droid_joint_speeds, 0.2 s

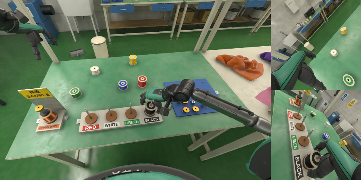R joints 17 55 -41 122 47 -55 5, 386 -129 63, 0 1 -100, 71 71 0, 71, tips 15 3 125, 24 90 125, 6 90 125, -10 41 61, -21 39 55. L joints 63 46 -38 76 63 -74 -2, 624 322 268, 0 -1 -100, -96 29 -1, 96, tips 15 12 123, 24 -105 124, 6 -106 125, -10 -40 66, -21 -39 60. Torso joints 338. Base. Head -8 49. Camera 95 -10 569, 62 -9 -78, -13 -99 1

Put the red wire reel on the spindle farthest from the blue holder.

[0.00, 0.00, 0.00, 0.00, 0.00, 0.00, 0.00, 0.23, 0.000, 0.000, 0.000, 0.000, 0.000, 0.000, 0.000, 0.000, 0.000, 0.000, 0.000, 0.000, 0.000, 0.000, 0.000, 0.00, 0.00, 0.00, 0.00, 0.00, 0.00, 0.00, 0.00, 0.000, 0.000, 0.000, 0.000, 0.000, 0.000, 0.000, 0.000, 0.000, 0.000, 0.000, 0.000, 0.000, 0.000, 0.000, 0.000, 0.000, 0.000, 0.00, 0.00, 0.00]
